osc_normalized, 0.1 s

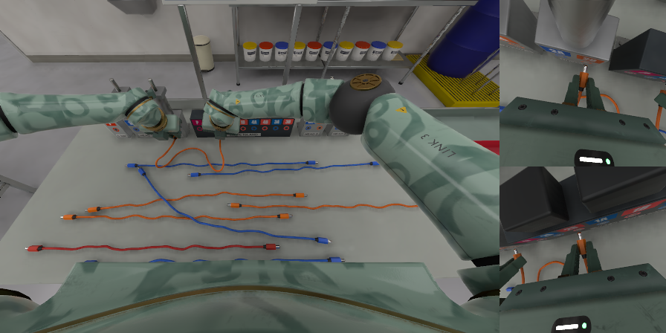R 569 108 59, 40 19 -90, 1 -98 -21, 14. L 566 277 59, 40 1 -92, 2 -100 0, 14. Base. Head 0 58. Camera 142 0 520, 53 0 -85, 0 -100 0

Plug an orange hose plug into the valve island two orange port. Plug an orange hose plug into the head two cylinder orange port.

[0.030, 0.000, -0.001, 0.000, 0.000, 0.000, 0.99, 0.030, -0.001, 0.001, 0.000, 0.000, 0.000, 1.00, 0.000, 0.000, 0.000, 0.000, 0.000]
